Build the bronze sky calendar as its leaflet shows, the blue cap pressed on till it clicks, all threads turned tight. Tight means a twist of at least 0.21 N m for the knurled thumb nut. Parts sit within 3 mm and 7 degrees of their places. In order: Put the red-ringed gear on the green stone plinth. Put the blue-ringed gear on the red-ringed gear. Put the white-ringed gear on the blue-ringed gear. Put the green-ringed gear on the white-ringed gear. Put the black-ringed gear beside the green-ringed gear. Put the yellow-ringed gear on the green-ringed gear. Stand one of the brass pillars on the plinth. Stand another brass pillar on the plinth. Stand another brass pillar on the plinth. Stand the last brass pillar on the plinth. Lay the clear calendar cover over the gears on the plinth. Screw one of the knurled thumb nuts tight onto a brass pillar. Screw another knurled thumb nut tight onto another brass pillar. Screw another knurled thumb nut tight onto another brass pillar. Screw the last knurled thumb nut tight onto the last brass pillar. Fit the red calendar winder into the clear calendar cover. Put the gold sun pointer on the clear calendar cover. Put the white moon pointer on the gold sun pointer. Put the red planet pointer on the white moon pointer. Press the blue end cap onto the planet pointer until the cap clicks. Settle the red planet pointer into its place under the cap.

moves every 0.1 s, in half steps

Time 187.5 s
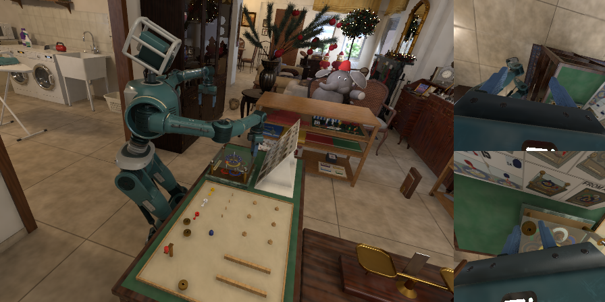C528 R549656532500600499526499403036e502599474 L477621629500600500595500468086e417590670

R500500500499390497500
R500500500499390497500
R500500500498390499500
R500500500498388499500
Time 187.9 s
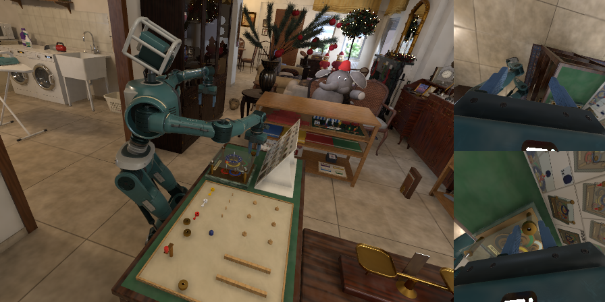C528 R549656532501600500590499455036e502599474 L477621629500600500595500468086e417590670

R500500500500390500500
R500500500500390500500
R500500500498390499500
R499500502499390497500
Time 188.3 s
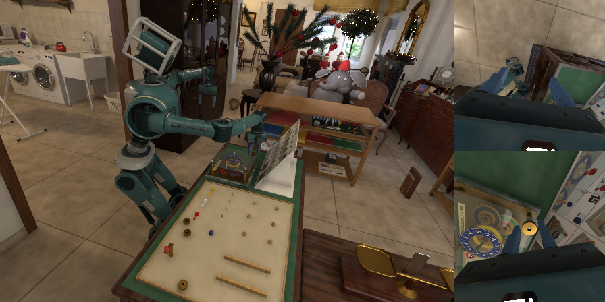C528 R549656532501600500593499537036e502598474 L477621629500600500595500468086e417590670

R499500502499390497500
R501500498498388499500
R500500500498388499500
R500500500500390500500
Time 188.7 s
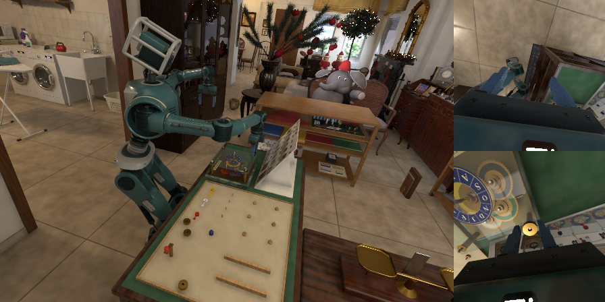C528 R549656532501600500534499594036e502598473 L477621629500600500595500468086e417590670

R500500500498390499500
R500500500498392499500
R499500502500426500500
R500500500500472500500
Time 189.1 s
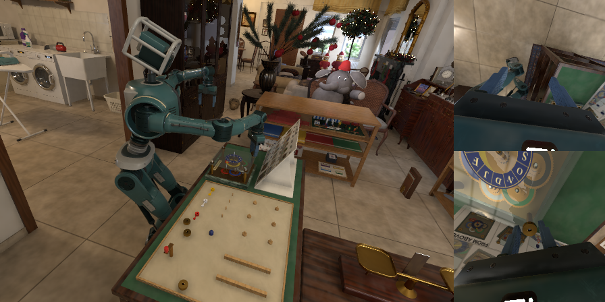C528 R549656532500600501462499593036e502598474 L477621629500600500595500468086e417590670

hold
hold
R500500500500500500464
hold
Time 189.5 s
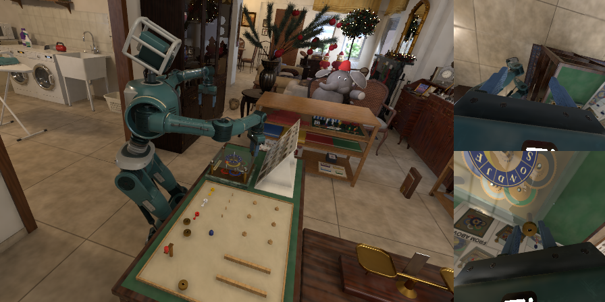C528 R549656532500600501460500592034e502598474 L477621629500600500595500468086e417590670

hold
hold
R500500500500518500500
R500500500500562500500
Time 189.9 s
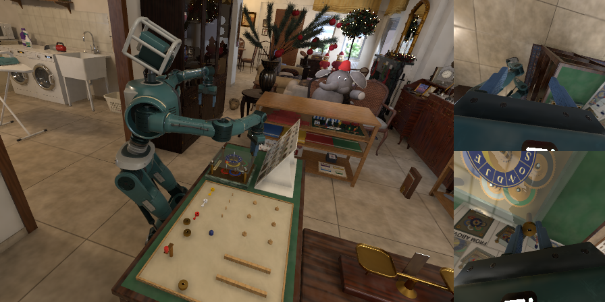C528 R549656532500600501465500594027e502598474 L477621629500600500595500468086e417590670

R500500500501596503500
R501500498501610503500
R501500498501610503500
R501500498502610501500
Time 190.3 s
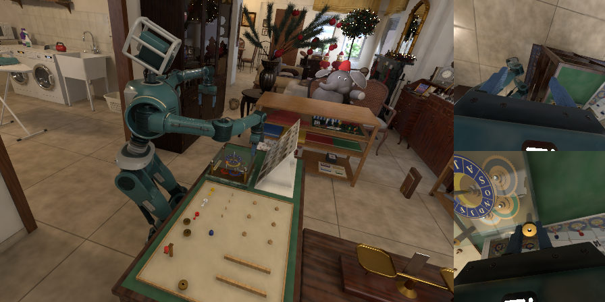C528 R549656532500600500541500591027e502598474 L477621629500600500595500468086e417590670

R501500498502612501500
R501500498501610503500
R499500497501610503500
R499500497501610503500
